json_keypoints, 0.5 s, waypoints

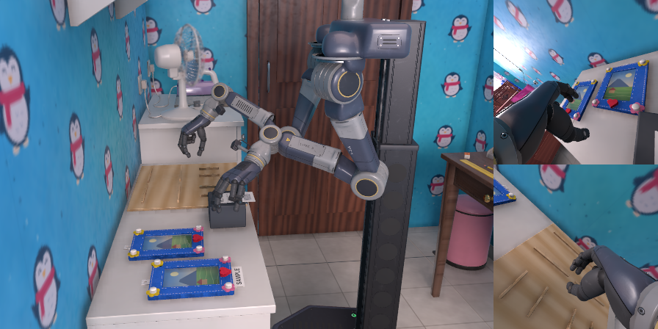R 540 -158 142, 0 0 -100, 94 34 0, 23, tips 15 28 124, 24 66 126, 6 66 125, -10 40 66, -21 39 60. L 362 237 115, 19 27 -94, -53 -78 -33, 68, tips 15 -5 125, 24 -89 125, 6 -89 125, -10 -40 66, -21 -39 59. Base. Camera 186 1383 640, 10 -94 -33, -99 -10 0
{"right": {"points": [540.3, -158.3, 262.1, 519.7, -165.3, 142.2, 560.5, -150.6, 142.1], "thumb": [15.3, 27.7, 124.0], "index": [23.8, 66.0, 125.6], "middle": [6.2, 66.0, 125.1], "ring": [-9.8, 40.2, 65.8], "little": [-21.1, 39.2, 59.6]}, "left": {"points": [339.8, 204.2, 228.4, 339.2, 202.1, 100.6, 385.5, 271.3, 129.6], "thumb": [15.4, -5.4, 124.5], "index": [24.2, -88.5, 125.4], "middle": [6.0, -88.6, 125.2], "ring": [-9.6, -39.9, 65.8], "little": [-21.2, -38.8, 59.5]}, "base": [0.0, 0.0, 0.000]}

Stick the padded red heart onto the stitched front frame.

{"right": {"points": [541.0, -158.0, 261.8, 520.2, -165.1, 141.8, 561.4, -150.2, 141.8], "thumb": [15.2, 27.5, 124.0], "index": [23.7, 66.1, 125.6], "middle": [6.2, 65.4, 125.1], "ring": [-9.8, 40.1, 65.4], "little": [-20.9, 38.9, 58.9]}, "left": {"points": [319.9, 199.4, 234.1, 319.2, 199.2, 106.0, 366.2, 268.9, 136.9], "thumb": [15.5, -4.3, 124.4], "index": [24.1, -89.2, 125.3], "middle": [6.0, -89.3, 125.2], "ring": [-9.6, -39.8, 65.8], "little": [-20.5, -38.9, 58.7]}, "base": [0.0, -0.2, 0.000]}
